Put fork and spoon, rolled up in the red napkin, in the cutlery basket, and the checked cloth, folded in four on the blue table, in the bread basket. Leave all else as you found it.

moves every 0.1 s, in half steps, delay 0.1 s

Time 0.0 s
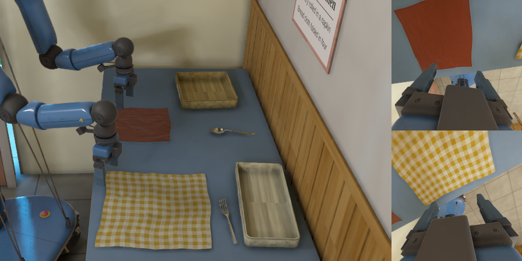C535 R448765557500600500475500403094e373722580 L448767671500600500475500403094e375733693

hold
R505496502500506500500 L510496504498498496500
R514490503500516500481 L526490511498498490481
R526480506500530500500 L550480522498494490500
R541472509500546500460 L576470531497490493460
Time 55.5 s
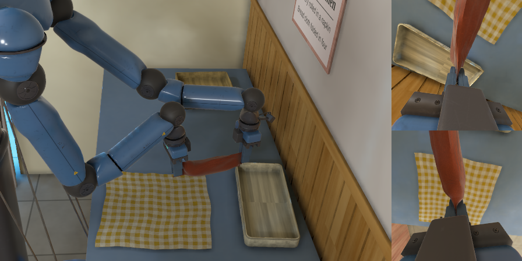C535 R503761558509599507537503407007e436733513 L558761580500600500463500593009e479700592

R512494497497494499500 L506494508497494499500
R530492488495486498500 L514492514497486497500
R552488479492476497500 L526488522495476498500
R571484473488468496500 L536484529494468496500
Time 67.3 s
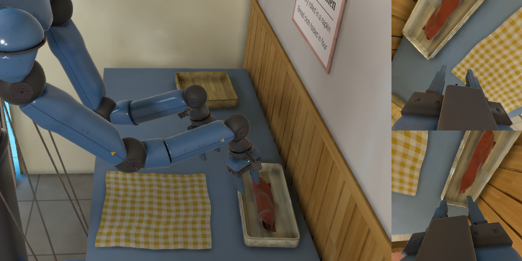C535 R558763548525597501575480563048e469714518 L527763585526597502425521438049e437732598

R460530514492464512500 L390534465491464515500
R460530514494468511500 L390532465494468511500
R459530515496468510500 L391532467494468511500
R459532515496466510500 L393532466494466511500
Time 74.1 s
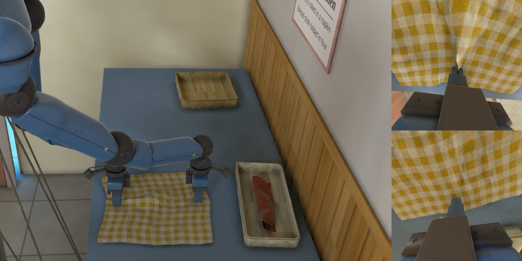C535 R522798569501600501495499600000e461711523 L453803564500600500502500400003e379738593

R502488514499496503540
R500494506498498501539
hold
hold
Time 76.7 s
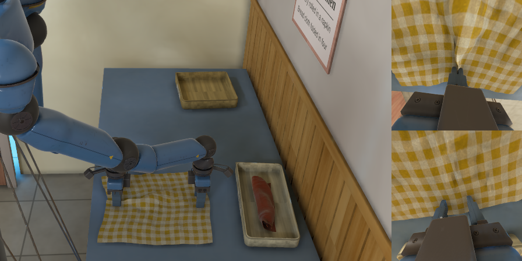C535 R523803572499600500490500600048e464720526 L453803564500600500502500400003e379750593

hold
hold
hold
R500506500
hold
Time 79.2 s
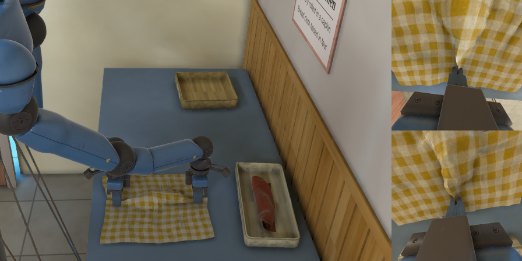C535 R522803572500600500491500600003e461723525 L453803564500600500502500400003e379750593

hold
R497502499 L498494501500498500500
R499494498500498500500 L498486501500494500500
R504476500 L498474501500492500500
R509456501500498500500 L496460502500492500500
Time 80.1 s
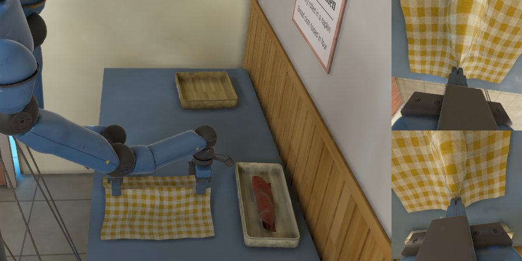C535 R524791573500600500489500599003e461723524 L453790566501600500509499400003e380750593

R526424500500512500500 L522424528495510478500
R526428496499514503500 L527428534496514476500
R527436491499520503500 L530436542503520475500
R528442489500526500500 L535442548508524477500
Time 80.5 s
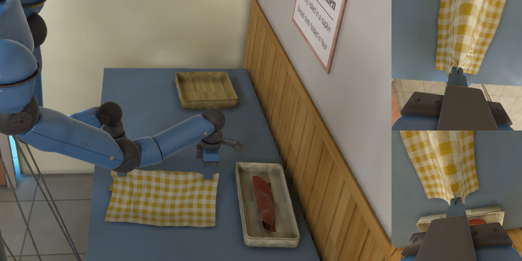C535 R529774572500600500498500600003e465719525 L458773572517599496501495400003e379750592

R529446486500528500500 L540448555511526480500
R529452481500530500500 L539452557514528481500
R527458480500532500500 L539458557517528482500
R521464478498532501500 L538464556518528486500
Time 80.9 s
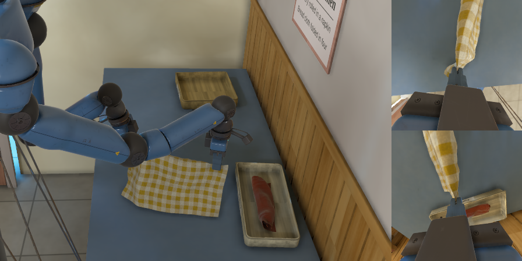C535 R536762569500600501519499598003e470714525 L467761583531595498481504402003e382750590

R513476475498530501500 L534476546517528493500
R506494472500528500500 L528492536514526498500
R494512466500522500500 L513512516510520504500
R485528459500514500500 L500528494506514508500
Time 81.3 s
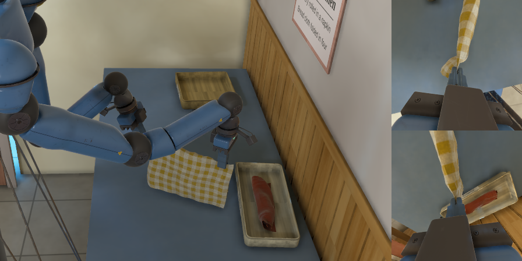C535 R539757564500600500541500591003e472713523 L474756594537593501462517409003e389751590

R478540453502508499500 L485538469503506512500
R472546447 L473544451500502515500
R467546440501500497500 L467546442498500516500
R467544440503500497500 L467544440500500515500
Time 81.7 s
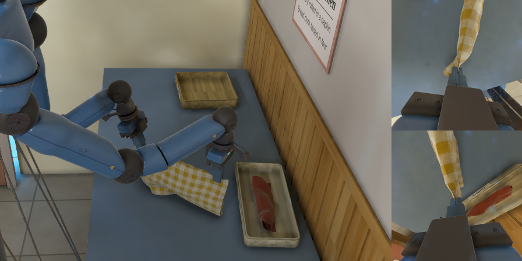C535 R535765554500600501548499588003e466724515 L472764588529596501454515412003e387751590

R468546439506500498500 L467546442502500514500
R470548443507500497500 L468548444504500516500
R469552446507500497500 L469550446507498517500
R470552448507500497500 L472552447509498516500
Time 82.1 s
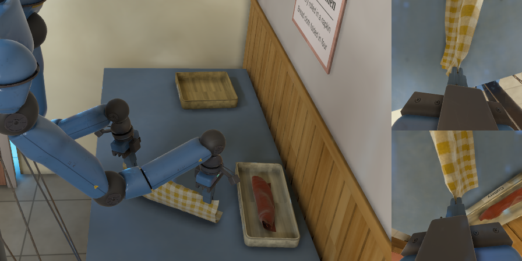C535 R527775541502600505548494588003e455735505 L465775575517598503453511412003e384751591

R472552449507500495500 L472552449510500513500
R473552451508500494500 L473550451510500509500
R475548454509500496500 L475546454510500502500
R477542460509500496500 L476542458510500498500
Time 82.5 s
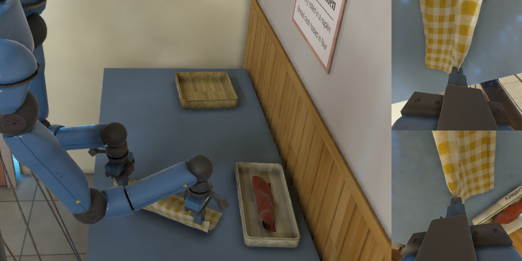C535 R521787529506599511547487587003e444743496 L458787564508599511453514413003e385751591

R480536463508500494500 L478536462509500496500
R481534465508500494500 L481534465507500495500
R483530468508500494500 L483530470507500495500
R485526474507500495500 L485524474507500497500
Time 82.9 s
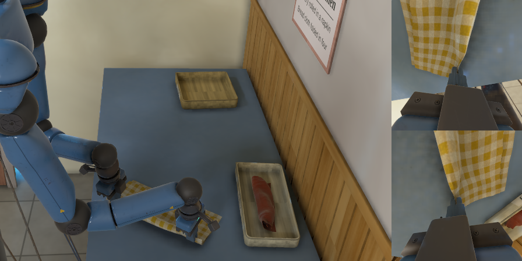C535 R517795521510598518547479586003e434747490 L454795555510598519453521414003e385751592

R490518480506500498500 L490516480506500498500
R493510488504500498500 L495512487
L498506494
hold
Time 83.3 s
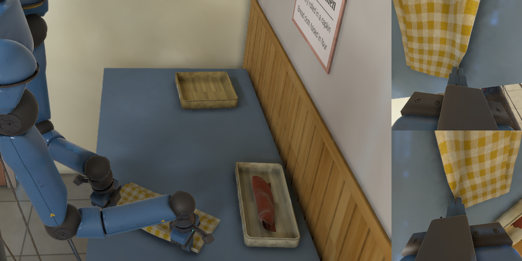C535 R514800516512597523546474585003e429749488 L451800551512597523454526415003e386751592

R500500500
hold
hold
hold
hold
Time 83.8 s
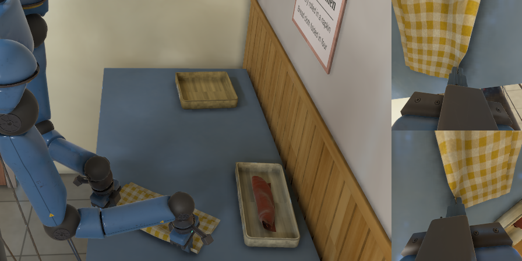C535 R514800516512597523546474585003e429749488 L451800551512597523454526415003e386751592

L499498498
R499498498
hold
R500500500 L500500500
hold
R500500500500500500517 L500500500502500499517
R500498500
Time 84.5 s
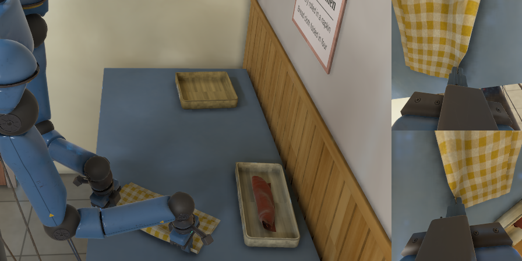C535 R514800516512597523546474585003e429749487 L451800550512597523454526415003e386751592

R501496502
R499496498 L497498497
R494496490 L494498490
R488488481498500501500 L490488480496500502500
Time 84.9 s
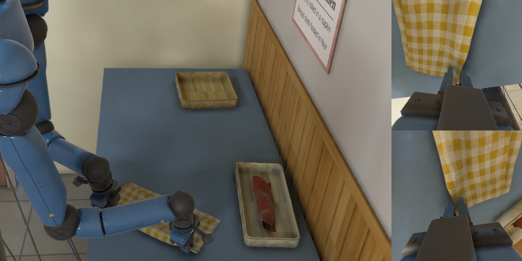C535 R514800516512597523546474585019e429749487 L451799550512596523454526415020e386751592

R485476474494502502506 L487476473493502503506
R488458481492508506500 L493456479491508504500
R492442497491516510517 L506440489488516507517
R499440520492528512500 L533442512490528506500
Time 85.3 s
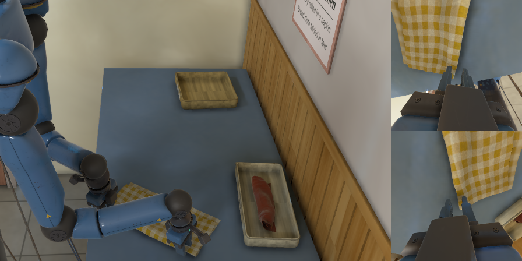C535 R511794511511598519549478585026e427749487 L449794545511598519451522415026e387751591

R508452540494540511520 L562454535493540503520
R512472551496544510500 L583472550495544504500
R512488556498544510519 L595488558501546508518
R511498554497544508500 L601498562503546512500
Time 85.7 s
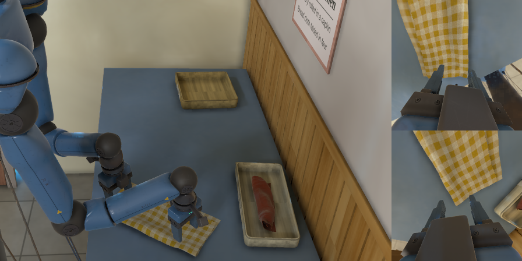C535 R512784518507599512571487569060e434747491 L461784552511599509429514431060e391751588

R511500554497544508500 L604500563503544512500
R512500556497544508500 L604500563502544510500
R513500557498542505500 L604500563499542507500
R514498559498540505500 L604500563498540505500
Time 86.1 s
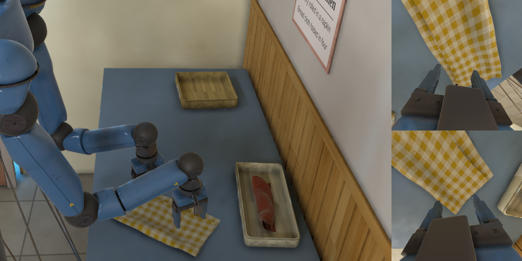C535 R515784531504600507591493541076e441744497 L484783565505600507409507459075e408748584

R512498560498538505500 L602500564500540504500
R512500560497540503500 L604500563497540503500
R514500559495542504500 L604498563496542502500
R513498557495544504500 L601498560496544502500
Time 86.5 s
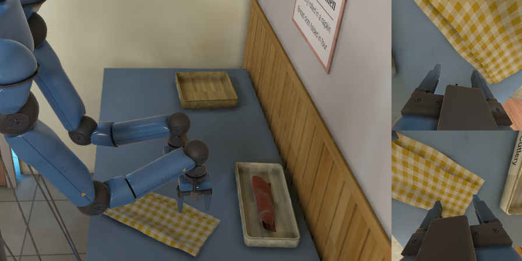C535 R518784544502600504599497512076e447740504 L506783579502600504401502488075e428742585

R511498554497542503500 L595500556497542503500
R507498543497534503500 L574500543499534503500
R505498528498522501500 L548498528498522501500
R502498514500512500500 L525500513499512498500
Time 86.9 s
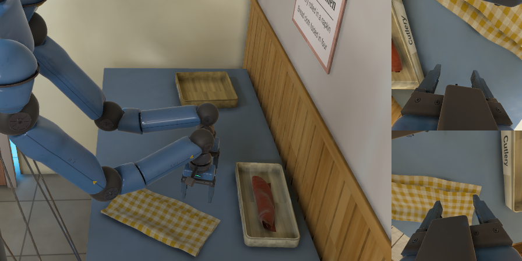C535 R520784555500600500598500482076e454734512 L526783592500600501402500518075e446730590

R500498504
hold
hold
L500500500
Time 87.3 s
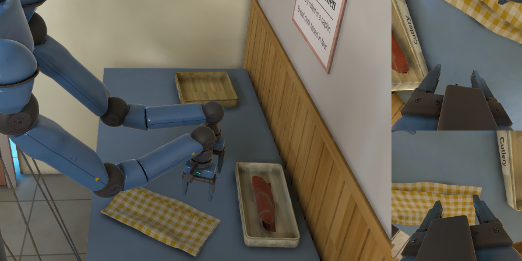C535 R521783557500600500597500476076e455733514 L529783593500600500403500524075e449727591

hold
hold
L500500500
hold
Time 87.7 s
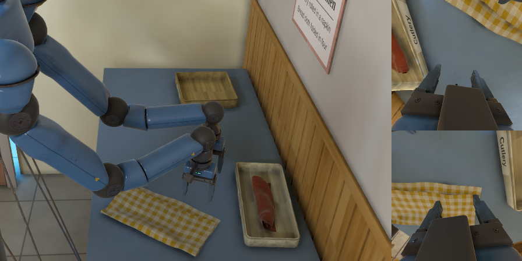C535 R521784557500600500597500476076e455733513 L530783594500600500403500524075e449727591

hold
B497501498
B489504489
B476510476
B463517464
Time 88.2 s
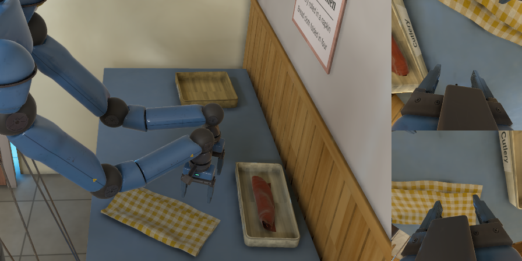C535 R519784555499600500597501474076e452733513 L529784591500600500403500526075e448727591

B454522456
B450523452
B450523451
B455521456
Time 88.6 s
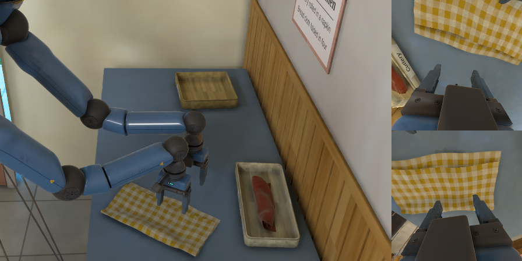C535 R497783541500600500592500461076e429733509 L512783575501600500408501539075e435727587

B464517464
B476511475
B490505488
hold
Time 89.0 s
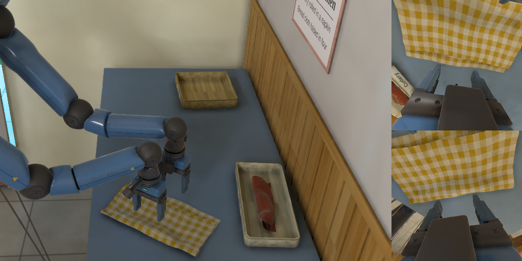C535 R482783534500600500588500452076e408733508 L500783567501600500412501548075e423727585

hold
hold
hold
hold
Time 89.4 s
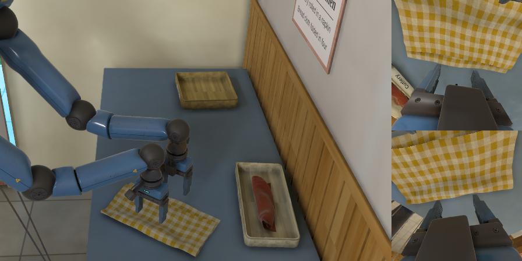C535 R484784533499600501588501452076e408733508 L502784566500600500412500548075e423727584

hold
hold
hold
hold
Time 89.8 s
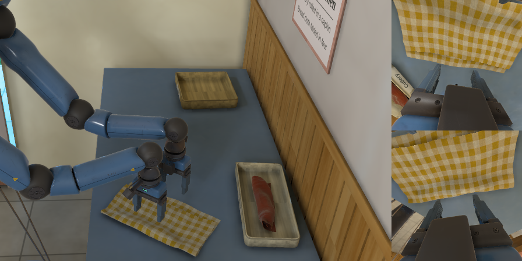C535 R483783534500600500588500452076e408733508 L501783566501600500412501548075e423727585

R501516502500498500500 L497516499496498502500
R500534504 L491534499493498505500
R499554509500496500500 L489554500492496506500
R500568511500494500500 L488568498490494506500
